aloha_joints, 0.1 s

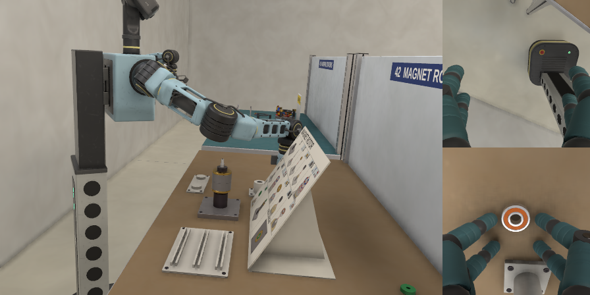R joints 47 56 -54 80 69 -85 133, 502 -384 866, 0 0 -100, -42 -91 0, 41, tips 19 -28 131, 19 28 131, -19 29 131, -19 -28 131. L joints 93 99 -78 136 -80 101 -52, 310 350 1076, 0 0 -100, 0 -100 0, 112, tips 19 66 131, 19 -66 131, -19 -66 131, -19 66 131. Torso joints 742. Base. Camera -249 -1453 1314, 41 88 -23, 91 -41 5
[1.630, 1.723, -1.368, 2.371, -1.389, 1.759, -0.907, 1.00, 0.019, 0.066, 0.131, 0.019, -0.066, 0.131, -0.019, -0.066, 0.131, -0.019, 0.066, 0.131, 0.821, 0.985, -0.947, 1.405, 1.196, -1.478, 2.319, 0.36, 0.019, -0.028, 0.131, 0.019, 0.028, 0.131, -0.019, 0.029, 0.131, -0.019, -0.028, 0.131, 0.742, 0.000, 0.000, 0.000]

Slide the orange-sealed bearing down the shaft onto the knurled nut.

[1.630, 1.722, -1.368, 2.370, -1.390, 1.759, -0.907, 1.00, 0.019, 0.066, 0.131, 0.019, -0.066, 0.131, -0.019, -0.066, 0.131, -0.019, 0.066, 0.131, 0.819, 0.982, -0.949, 1.399, 1.193, -1.472, 2.318, 0.36, 0.018, -0.028, 0.131, 0.019, 0.029, 0.130, -0.019, 0.029, 0.131, -0.019, -0.028, 0.131, 0.742, 0.000, 0.000, 0.000]
